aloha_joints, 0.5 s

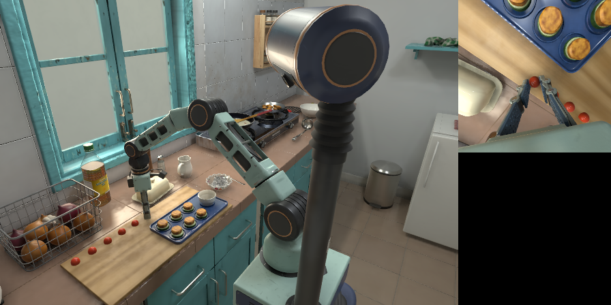R joints 7 48 12 77 -11 56 -46, 625 6 35, 0 0 -100, -80 60 0, 26. Torso joints 318. Base. Camera -209 618 750, 52 -74 -42, -82 -58 0
[0.118, 0.846, 0.211, 1.349, -0.196, 0.970, -0.794, 0.19, 0.318, 0.000, 0.000, 0.000]

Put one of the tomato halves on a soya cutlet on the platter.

[0.121, 0.798, 0.219, 1.332, -0.186, 1.035, -0.800, 0.19, 0.318, 0.000, 0.000, 0.000]
